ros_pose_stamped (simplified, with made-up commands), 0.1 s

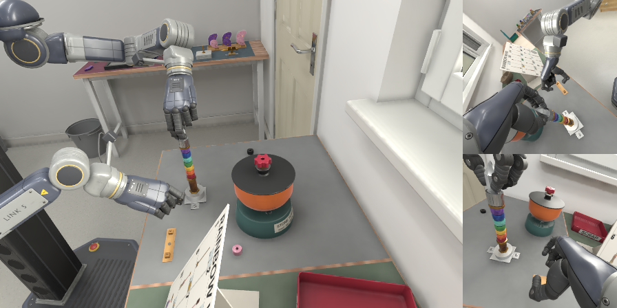R 503 -78 94, 1 37 -93, 100 -1 1, 29, tips 16 17 107, 16 78 108, 6 44 74, -10 40 66, -22 39 60. L 539 43 228, 3 0 -100, -10 100 -1, 9, tips 15 -34 123, 24 -58 125, 6 -59 125, -10 -43 56, -22 -42 51. Base. Camera 769 -540 585, -15 80 -58, 99 12 -8
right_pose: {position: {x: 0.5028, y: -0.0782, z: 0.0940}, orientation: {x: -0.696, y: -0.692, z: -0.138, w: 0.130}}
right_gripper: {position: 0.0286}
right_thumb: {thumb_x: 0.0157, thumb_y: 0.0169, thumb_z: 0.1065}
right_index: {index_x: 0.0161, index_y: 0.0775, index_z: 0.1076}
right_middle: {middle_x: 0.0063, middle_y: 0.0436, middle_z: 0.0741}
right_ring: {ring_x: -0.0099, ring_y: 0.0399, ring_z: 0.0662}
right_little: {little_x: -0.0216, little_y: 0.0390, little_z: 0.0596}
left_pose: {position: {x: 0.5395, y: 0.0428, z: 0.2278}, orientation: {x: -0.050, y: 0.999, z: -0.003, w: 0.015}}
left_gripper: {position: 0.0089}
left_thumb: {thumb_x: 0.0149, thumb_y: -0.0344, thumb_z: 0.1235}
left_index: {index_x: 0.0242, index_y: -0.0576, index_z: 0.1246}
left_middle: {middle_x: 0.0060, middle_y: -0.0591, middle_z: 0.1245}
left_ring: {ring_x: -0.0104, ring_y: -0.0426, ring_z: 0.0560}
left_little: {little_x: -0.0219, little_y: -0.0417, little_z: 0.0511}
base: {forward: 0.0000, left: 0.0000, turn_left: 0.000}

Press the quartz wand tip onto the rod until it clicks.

right_pose: {position: {x: 0.5035, y: -0.0782, z: 0.0938}, orientation: {x: -0.696, y: -0.692, z: -0.138, w: 0.130}}
right_thumb: {thumb_x: 0.0155, thumb_y: 0.0169, thumb_z: 0.1067}
right_index: {index_x: 0.0168, index_y: 0.0782, index_z: 0.1081}
right_middle: {middle_x: 0.0063, middle_y: 0.0436, middle_z: 0.0742}
right_ring: {ring_x: -0.0099, ring_y: 0.0398, ring_z: 0.0662}
right_little: {little_x: -0.0214, little_y: 0.0390, little_z: 0.0597}
left_pose: {position: {x: 0.5396, y: 0.0428, z: 0.2168}, orientation: {x: -0.049, y: 0.999, z: 0.000, w: 0.011}}
left_gripper: {position: 0.0000}
left_thumb: {thumb_x: 0.0179, thumb_y: -0.0564, thumb_z: 0.1154}
left_index: {index_x: 0.0224, index_y: -0.0496, index_z: 0.1217}
left_middle: {middle_x: 0.0060, middle_y: -0.0471, middle_z: 0.1204}
left_ring: {ring_x: -0.0106, ring_y: -0.0429, ring_z: 0.0557}
left_little: {little_x: -0.0215, little_y: -0.0417, little_z: 0.0511}
base: {forward: 0.0001, left: 0.0000, turn_left: 0.000}
